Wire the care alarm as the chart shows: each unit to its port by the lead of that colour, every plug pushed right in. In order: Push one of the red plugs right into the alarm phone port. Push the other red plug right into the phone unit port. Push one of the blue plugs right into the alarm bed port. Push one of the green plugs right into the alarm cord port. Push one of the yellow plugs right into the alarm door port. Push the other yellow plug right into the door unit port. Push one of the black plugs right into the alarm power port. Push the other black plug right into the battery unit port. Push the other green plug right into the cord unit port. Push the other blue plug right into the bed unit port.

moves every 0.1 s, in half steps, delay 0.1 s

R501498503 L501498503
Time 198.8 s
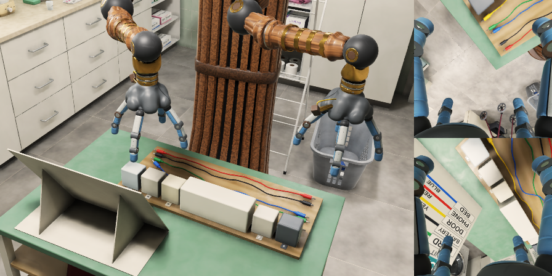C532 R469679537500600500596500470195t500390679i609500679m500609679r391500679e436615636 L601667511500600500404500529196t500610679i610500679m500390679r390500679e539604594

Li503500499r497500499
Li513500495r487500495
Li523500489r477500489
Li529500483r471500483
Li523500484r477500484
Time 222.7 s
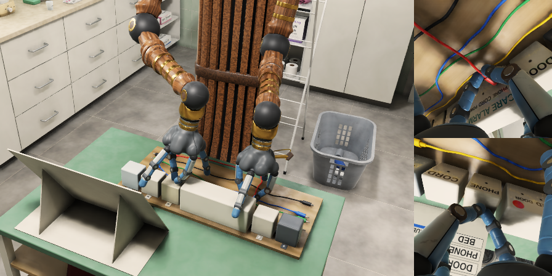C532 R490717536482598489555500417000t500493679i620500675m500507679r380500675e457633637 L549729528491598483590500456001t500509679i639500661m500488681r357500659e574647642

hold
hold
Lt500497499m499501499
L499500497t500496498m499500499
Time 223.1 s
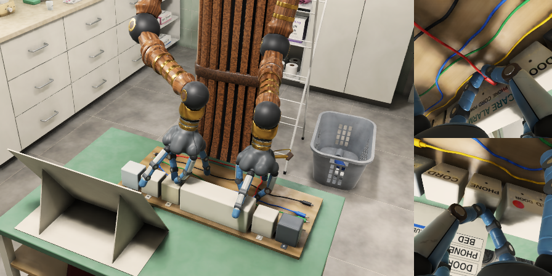C532 R490717536482598489555500417000t500493679i620500675m500507679r380500675e457633637 L549729528491598483590500456001t500509678i639500661m500489681r359500660e574647642

L496498494t500495497
L493498491498502499500t500494496m499503498
L492500488t500494496m498507496
L492500486t500495497m497510495
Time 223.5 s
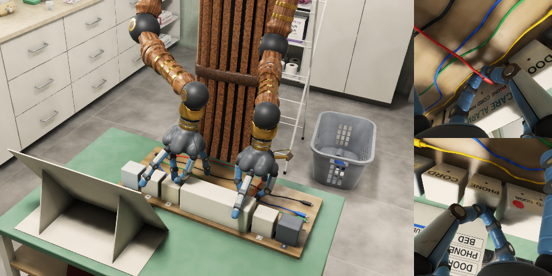C532 R490717536482598489555500417000t500493679i620500675m500507679r380500675e457633637 L549729527491598482590500455003t500507677i639500661m501485681r359500661e572647641

L490498486
L489498485
L486498482t500500501
L489500485
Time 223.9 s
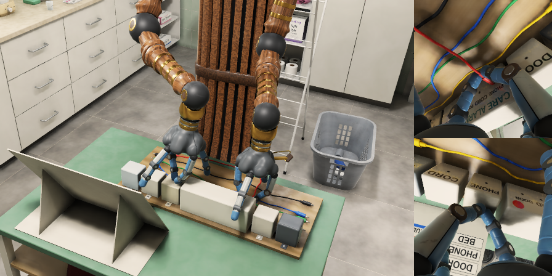C532 R490717536482598489555500417000t500493679i620500675m500507679r380500675e457633636 L549729525492598483590500455002t500508677i639500661m502486681r359500661e570646639

hold
L493500495
L497500501m491507497
L500500506t500497499m490506497
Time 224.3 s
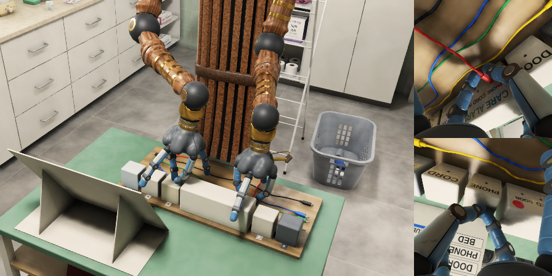C532 R490717536482598489555500417000t500493679i620500675m500507679r380500675e457633636 L548729524492598482589500455006t500512680i639500661m506487680r359500661e568646638

L502500507
L504500508
L502500505
Lt500499500m497506497
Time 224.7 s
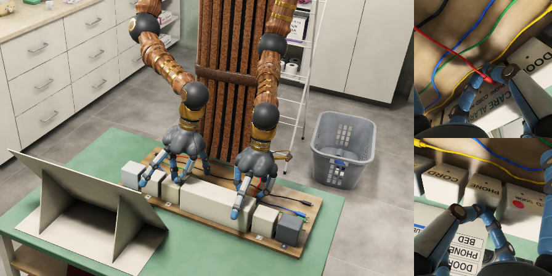C532 R490717536482598489555500417000t500493679i620500675m500507679r380500675e457633637 L548729526491598482589500455004t500511680i639500661m499488680r359500661e571647640

hold
Lm499506497
Li501500499m499505497
R499506504t500504497i505500497m500494496r495500497 Lm500502499
R500484504t500495499i515500491m500504499r485500491 Lt500501500i501500500m500499500
R497462525501508498500t500485502i522500485m500511499r478500485 Li501500500
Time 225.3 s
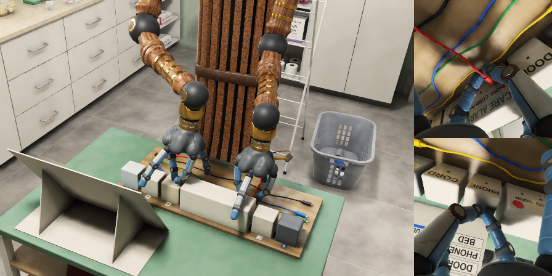C532 R490716536483598489555500417000t500492679i622500674m500508679r378500674e457634637 L548729526491598482589500455004t500511681i639500661m500488680r359500661e572647641

R494446555502520494500t500488500i521500485m500512500r479500485 L500494504t500502500m499498500
R493460581503528493500 L502478507t500503500i499500500m498498500e489496500
R490482595505532491500 L500454506t500505499i500500499m498496499r499500500
R489498598506536489500 L499430504500498500500t500509499i503500498m499491499r497500498
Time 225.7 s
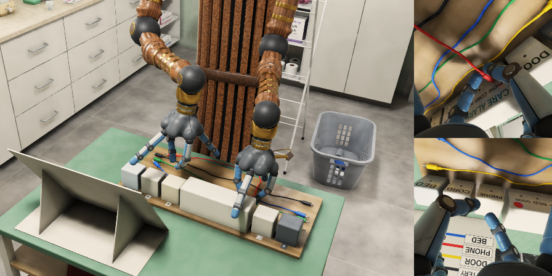C532 R489708548486599493542499409019t500480679i646500658m500519678r354500658e457639648 L549726526491598482590500455010t500514681i639500661m500485680r359500661e572647641

R487506596506536489500 L498416499502494501500t500506498i504500498m500494499r496500498
R489508592505534491500 L488428487502482501500t500503499i502500500
R490508588504532491500 L479452471500468500500r498500499e426478474
R490510584503532493500 L473470464500460500500i501500500e415472470
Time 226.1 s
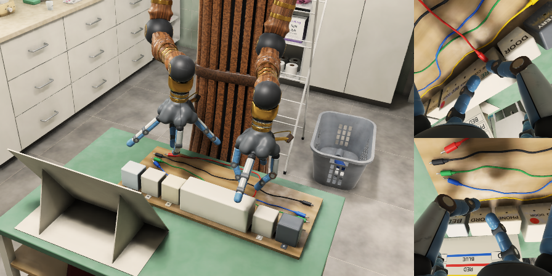C532 R487709569494600498517499401020t500480679i646500657m500520679r354500657e467647669 L547710524492598481593500464022t500521679i643500660m500479679r355500658e570646641

R491514582503530493500 L470482465500458500500i503500498m500501500e422470469
R492518583503530493500e587502575 L472492466498458499500i504500497e433470468
R492532583501530492500e584494572 L477496470498464499500
R492546578500528494500 L481500476499470497500
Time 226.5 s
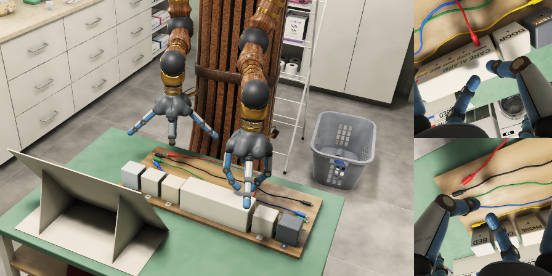C532 R485712586502600499494499400021t500480679i646500657m500520679r354500657e488650688 L541707516498598480600501495022t500521679i646500658m500480679r354500658e554641635

R494554555501520496500 L489506485499480497500
R498556529501510498500 L493510495500492500500
R498548512 L498508499
R500532504
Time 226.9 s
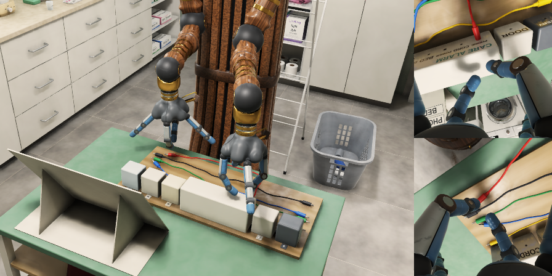C532 R484724596505600499482500402021t500480679i646500657m500520679r354500657e500648699 L539708513501598480600500507021t500521679i646500657m500480679r354500658e548637631

hold
R501502503
hold
hold
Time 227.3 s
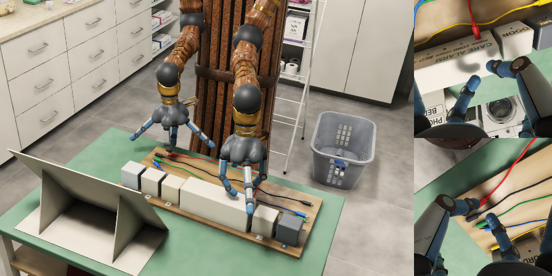C532 R484727596505600499482500402021t500480679i646500657m500520679r354500657e500648699 L539708512501598480600500506021t500521679i646500657m500480679r354500658e548637631

hold
hold
R502500501
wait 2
R501502503 Lt500499500
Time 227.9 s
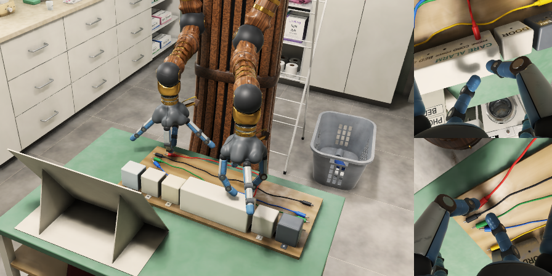C532 R484727596505600499482500402021t500480679i646500657m500520679r354500657e500648699 L539709512501598480600500506021t500521679i646500657m500480679r354500658e548637631

R501516503t500505500m500495500 Lt500494500m500505500
R501530503 L501500503498498499500
R501532503t500505500m500495500 L499502502t500494500m500505500
R501528503499502502500t500501500m500499500 L499504502500500500500t500494500m500505500
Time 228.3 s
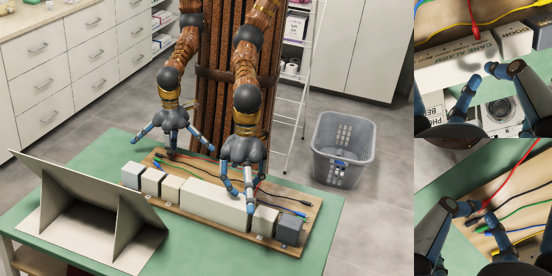C532 R484732596505600499482500402013t500484679i646500657m500516679r354500657e499648698 L539709512501598479600500507012t500516679i646500657m500484679r354500658e548637631

R500520500t500504498i498500501m500494497r502500501 L501508503t500494500m500505500
R499514502t500502500i499500500m500498500r501500500 L501510503t500494500m500506500
R493506506500502500500t500502499m500497499 L501510503t500495499m500506499
R486506510500506500500t500504498i496500504m500493497r504500504 L501510503t500498499
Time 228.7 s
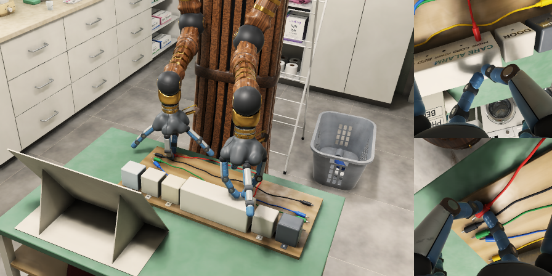C532 R484735596504600499481500402008t500487678i644500659m500514678r356500659e498648698 L539711513501598480600500507000t500508680i646500657m500489679r354500658e548637631

R472506517500514500500t500505497i494500505m498492495r506500505 L499510502t500495498i497500502m500506497r501500501
R459506523500520500500i492500506r508500506 L499508502i493500506r504500504
R446504529500524500500i492500506m498493496r508500506 L499510502t500494497i492500506m500506496r506500505
R437504532500526500500i492500506r508500506e518496503 L499514502t500493496i492500506m500510494r508500507
